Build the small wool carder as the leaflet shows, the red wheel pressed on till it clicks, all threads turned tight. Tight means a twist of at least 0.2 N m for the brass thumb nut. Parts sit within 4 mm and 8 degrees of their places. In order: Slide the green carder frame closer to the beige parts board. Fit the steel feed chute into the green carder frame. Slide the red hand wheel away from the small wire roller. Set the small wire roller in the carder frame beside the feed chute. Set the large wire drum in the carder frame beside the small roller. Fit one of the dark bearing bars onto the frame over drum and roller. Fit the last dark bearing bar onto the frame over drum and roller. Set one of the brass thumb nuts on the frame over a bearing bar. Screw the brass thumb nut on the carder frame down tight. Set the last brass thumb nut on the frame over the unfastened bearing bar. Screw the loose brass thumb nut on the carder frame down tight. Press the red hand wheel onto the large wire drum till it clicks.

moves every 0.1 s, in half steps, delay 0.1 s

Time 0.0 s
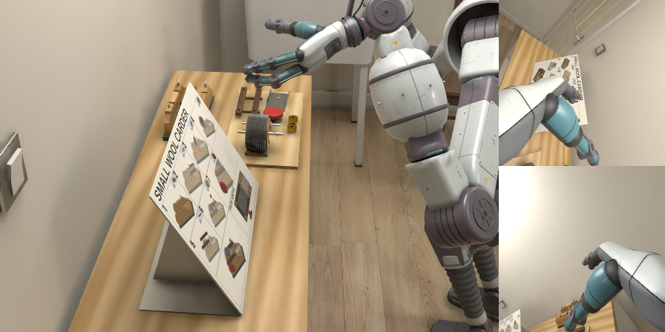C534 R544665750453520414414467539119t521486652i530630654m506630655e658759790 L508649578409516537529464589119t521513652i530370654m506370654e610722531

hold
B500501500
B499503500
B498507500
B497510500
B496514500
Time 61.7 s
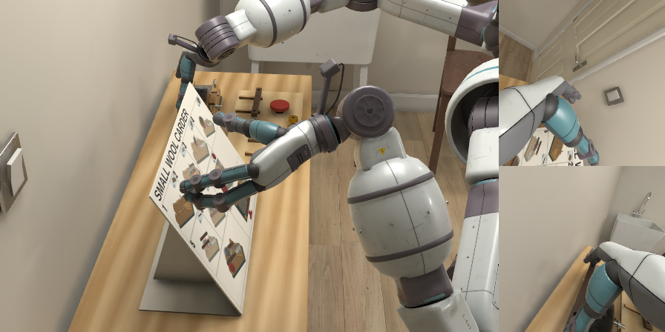C534 R456712657463593504496495600119t522473645i530637650m506642649e575650686 L485649477409516537530464589119t521513652i530370654m506370654e587722430

R500504500
hold
hold
hold
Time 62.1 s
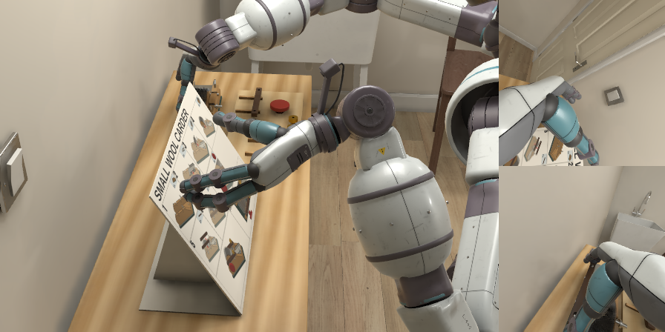C534 R456713657463593504496495600119t522473645i530637650m506642649e575651686 L485649477409516537530464589119t521513652i530370654m506370654e587722430

R500502500499500503500
R501506502e503500505
R501510502499500503500e502498503
R500510500
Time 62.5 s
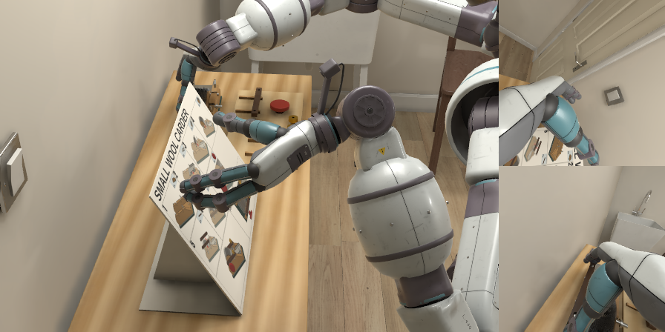C534 R456714657462592503496495600119t522473645i530637650m505642649e575651686 L485649477409516537530464589119t521513652i530370654m506370654e587722430

R500508500
R500506500
hold
hold
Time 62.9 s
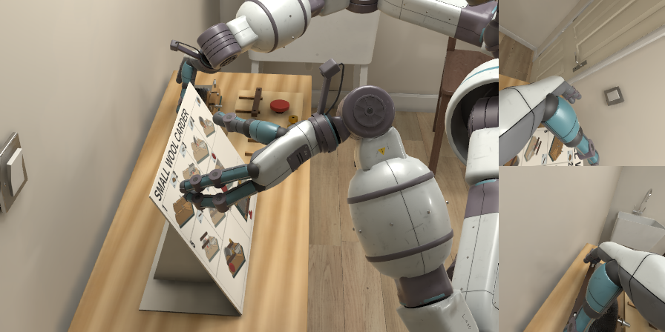C534 R456715657461592503496495600119t522473645i530637650m506642649e575652686 L485649477409516537530464589119t521513652i530370654m506370654e587722430

hold
hold
hold
hold
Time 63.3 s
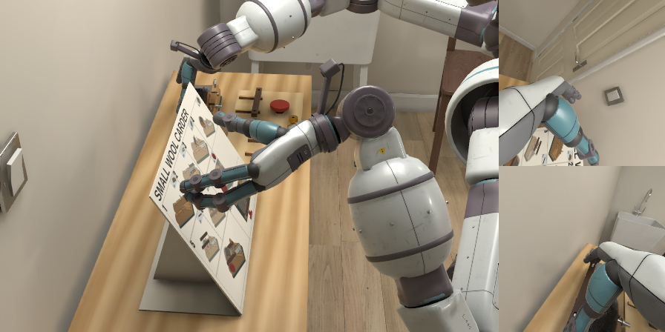C534 R456715657461592503496495600119t522473645i530637650m506642649e575652686 L485649477409516537530464589119t521513652i530370654m506370654e587722430

hold
hold
hold
hold
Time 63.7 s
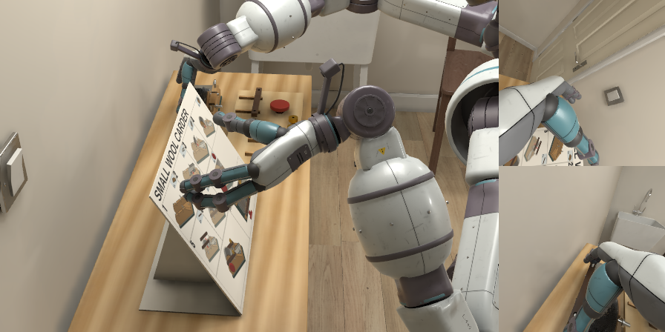C534 R456715657461592503496495600119t522473645i530637650m506642649e575652686 L485649477409516537530464589119t521513652i530370654m506370654e587722430

hold
hold
hold
hold
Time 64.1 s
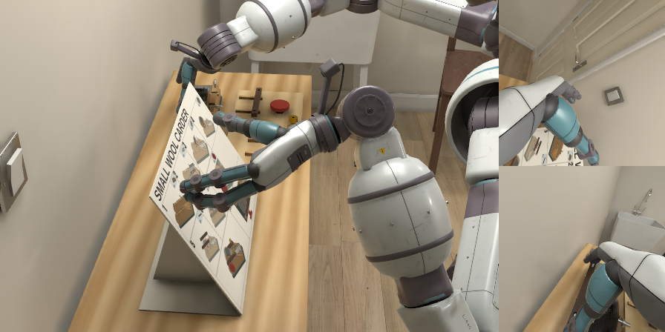C534 R456715657461592503496495600119t522473645i530637650m506642649e575652686 L485649477409516537530464589119t521513652i530370654m506370654e587722430

hold
Rm500497501
Rm500499500
Rt500499500m500501500
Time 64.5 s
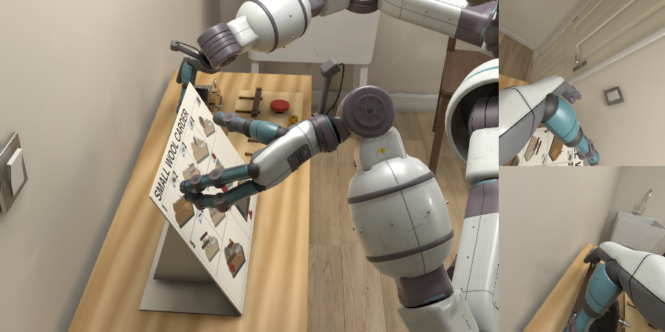C534 R456715657461592503496495600119t522473645i530637650m505642649e575652686 L485649477409516537530464589119t521513652i530370654m506370654e587722430

Rt499499499i500501499m500501499
Rt498499499i500502499
Rt501498499m500501499
Rt501497498i500504498m500503498
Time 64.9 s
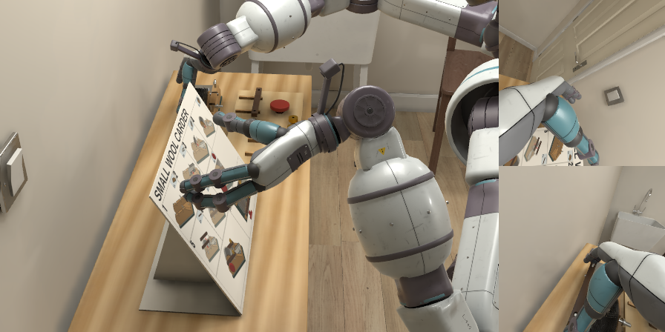C534 R456715657461592503496495600119t521472644i530637649m505644648e575652686 L485649477409516537530464589119t521513652i530370654m506370654e587722430

Rt498494496i500508494m500506494
Rt499492494i500512491m500507493
Rt500495497
Ri500505496m500502498
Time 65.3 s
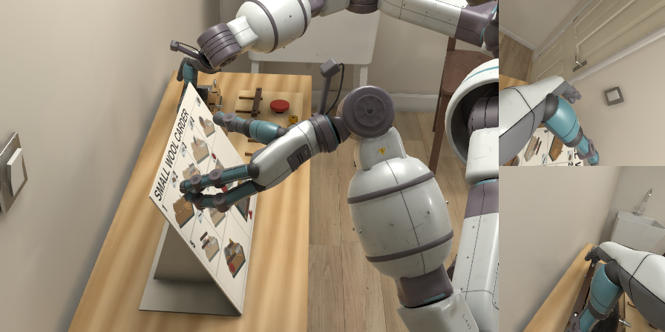C534 R456715657461592503496495600119t520465640i530645644m505649643e575652686 L485649477409516537530464589119t521513652i530370654m506370654e587722430

Rt501500500
R498498501t500500499i500500499m500500499
R500488500
R502476499
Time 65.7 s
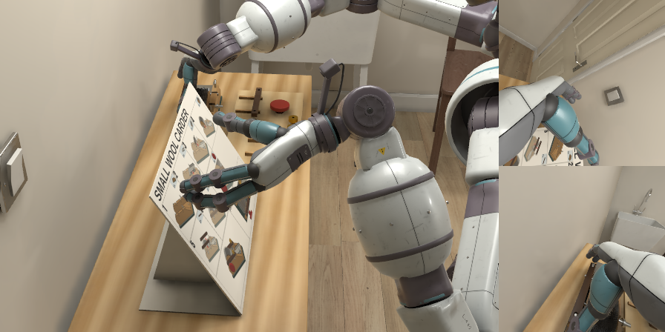C534 R456715657461592503496495600119t522463638i530650640m505651641e575652686 L485649477409516537530464589119t521513652i530370654m506370654e587722430

R509462503t500501501i500501500
R522454507
R547458517499500498500e533466538
R572470524498502497500t500501501e545470556
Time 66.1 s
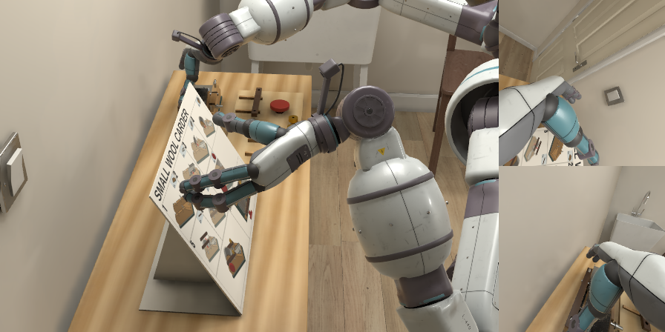C534 R458708657461592503496495600119t522464638i530651639m505652640e577648688 L485649477409516537530464589119t521513652i530370654m506370654e587722430

R590480534e556478566
R601492536498502497500e565484572
R604502536497502495500e571490573
R601512536497502495500e569496567
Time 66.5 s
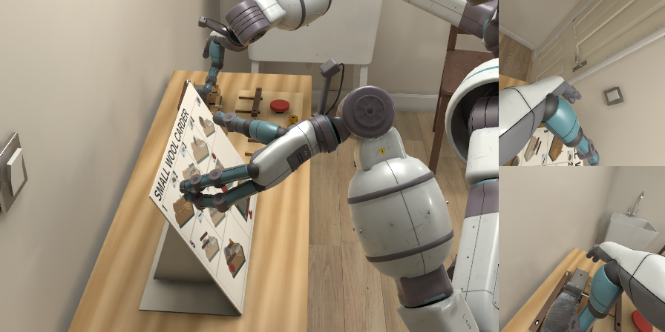C534 R476703663462592503498496600119t522464639i530651639m505652640e589643702 L485649477409516537530464589119t521513652i530370654m506370654e587722430

R592528532497502495500
R582548529497504495500
R573566526e542526541
R561574522499502496500
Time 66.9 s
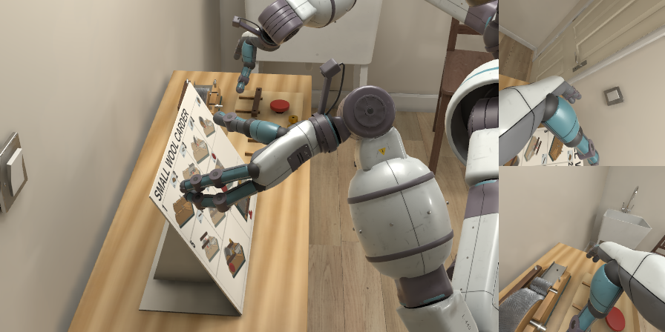C534 R497708670464593501499498600119t522464639i530651639m505652640e603645715 L485649477409516537530464589119t521513652i530370654m506370654e587722430

R544558516499502496500
R528540510
R515518504
R506506501
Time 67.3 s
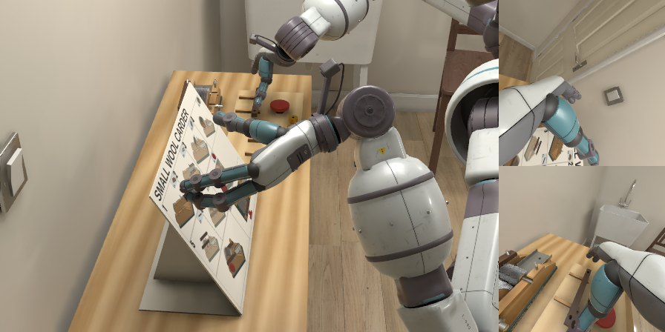C534 R507721674465594501500499600119t522464639i530651639m505652640e608650720 L485649477409516537530464589119t521513652i530370654m506370654e587722430

hold
hold
R496510501
R493520500
